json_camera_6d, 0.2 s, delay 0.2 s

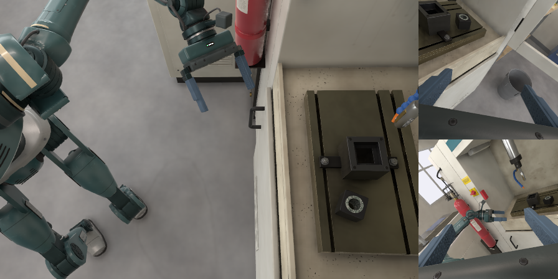R -328 43 389, 84 -49 23, 51 86 -5, 110. L 37 -95 694, 41 90 17, -84 44 -31, 110. Camera 1669, -7 -39 -92
{"right": {"position": [-0.328, 0.043, 0.389], "rotation": [0.167, -0.160, -0.973, 0.510, 0.859, -0.054], "gripper": 0.110}, "left": {"position": [0.037, -0.095, 0.694], "rotation": [0.351, 0.012, -0.936, -0.840, 0.445, -0.310], "gripper": 0.110}}

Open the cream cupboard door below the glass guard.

{"right": {"position": [-0.328, 0.043, 0.389], "rotation": [0.167, -0.160, -0.973, 0.510, 0.859, -0.053], "gripper": 0.110}, "left": {"position": [0.087, -0.108, 0.831], "rotation": [0.406, 0.027, -0.913, -0.822, 0.448, -0.352], "gripper": 0.110}}
